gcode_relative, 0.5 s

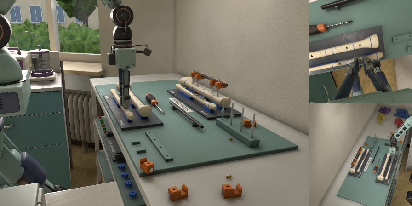R 406 -6 80, 0 0 -100, 1 -100 0, 16. Base. Camera 190 -914 357, 32 90 -29, 94 -34 0

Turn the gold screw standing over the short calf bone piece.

G91 G1 X0.4 Y0.1 Z0.3 A-0.2 B-0.1 C64.0 S15.7
